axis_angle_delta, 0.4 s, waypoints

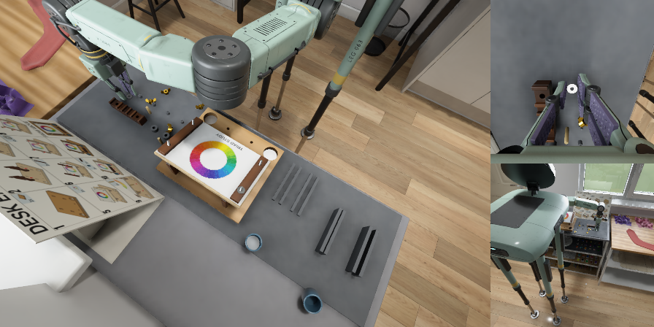R 616 -375 808, 0 0 -100, -100 -3 0, 17. Base. Camera 804 170 1375, -34 -18 -92, -57 82 5

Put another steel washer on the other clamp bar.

position: 0.1 0.0 0.7; rotation: 0.10 -0.37 -0.92 6.5; gripper: 0.0
base: 0.0 0.0 0.0
